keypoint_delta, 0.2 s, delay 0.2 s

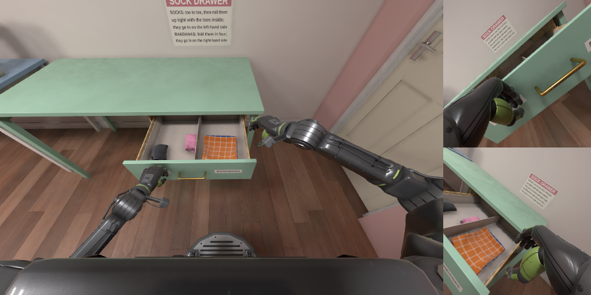R 138 441 405, -21 94 25, -34 -31 89, 56, tips 15 11 124, 21 83 125, 3 82 125, -13 83 122, -27 86 109. L -258 609 306, 3 92 39, -9 39 -92, 6, tips 15 -36 124, 21 -57 125, 4 -57 125, -13 -58 121, -27 -60 109. Base. Head 0 52. Camera 696, 0 79 62, 100 0 0

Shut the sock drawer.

R500500501502502495499499503t500500500i500500500m500500500r500500500 L499500535502501496502498504t500499500m500498501l500500500 B500500500
